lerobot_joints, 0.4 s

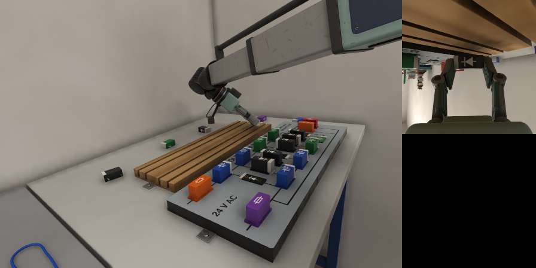R joints 20 78 166 166 -42 -104 -62, 645 -377 53, -58 -48 -66, 65 -76 -1, 45. Torso joints 702. Base. Camera 279 335 256, 63 -72 -30, -77 -63 -9
{"j1.pos": 20.3, "j2.pos": 78.1, "j3.pos": 165.9, "j4.pos": 165.9, "j5.pos": -42.1, "j6.pos": -103.7, "j7.pos": -61.6, "grip.pos": 47, "t1.pos": 701.6, "forward.pos": 0.0, "left.pos": 0.0, "turn_left.pos": 0.0}

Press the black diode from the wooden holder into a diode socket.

{"j1.pos": 28.1, "j2.pos": 84.4, "j3.pos": 142.6, "j4.pos": 142.7, "j5.pos": -21.1, "j6.pos": -106.5, "j7.pos": -85.4, "grip.pos": 31, "t1.pos": 701.6, "forward.pos": 0.0, "left.pos": 0.0, "turn_left.pos": 0.0}
